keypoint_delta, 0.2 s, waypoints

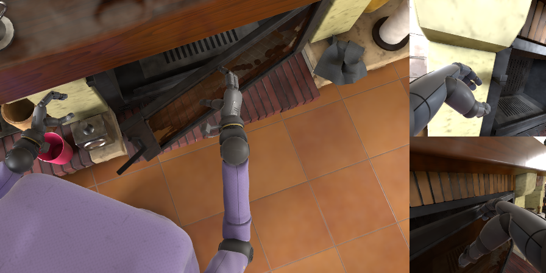R 31 1051 375, -53 57 62, 55 -33 77, 83, tips 17 -11 104, 26 92 106, 7 92 106. L -405 1160 351, 69 54 48, 36 31 -88, 41, tips 17 -12 106, 26 -69 107, 7 -69 107. Camera 1615, 1 98 22, 100 -1 0

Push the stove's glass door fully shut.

R480500532498502491489500496t500500500i500500500m500500500 L500500500502502496499499504t500500500i500500501m500500501
